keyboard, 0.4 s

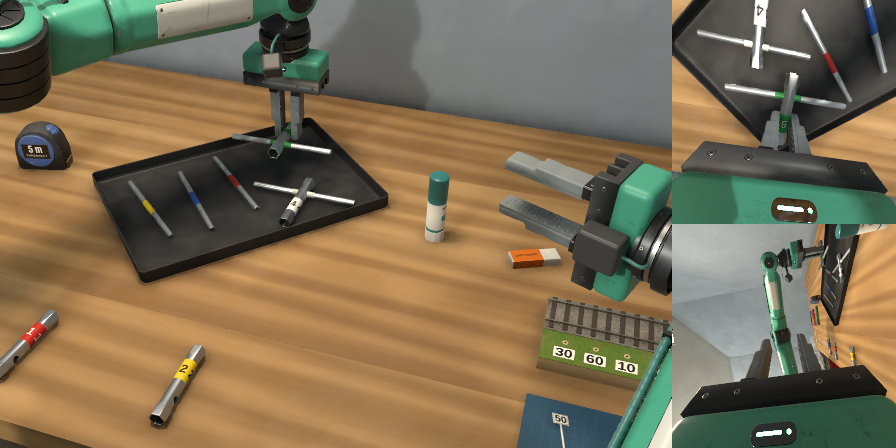R 163 390 572, -75 0 66, 0 100 0, 36. L -71 565 979, -1 100 0, -95 -1 30, 14. Camera 624, 0 60 80, 100 0 0

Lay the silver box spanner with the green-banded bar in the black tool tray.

L> a1 f25 w1 x14
